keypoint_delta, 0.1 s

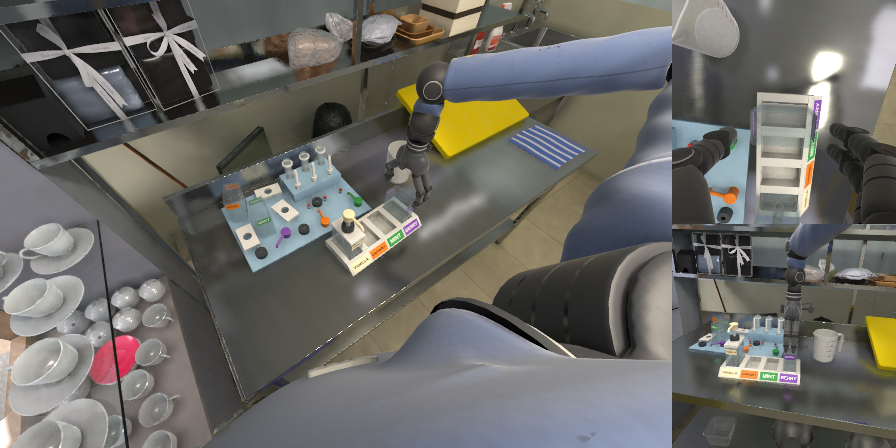R 232 651 629, 0 100 1, 61 1 -79, 120, tips 0 -73 177, 15 69 178, -15 69 178. Head -24 53. Camera 807, 0 80 59, 100 0 0

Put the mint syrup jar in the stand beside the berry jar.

R482459499496501504507500492t500498500i500505500m500505500
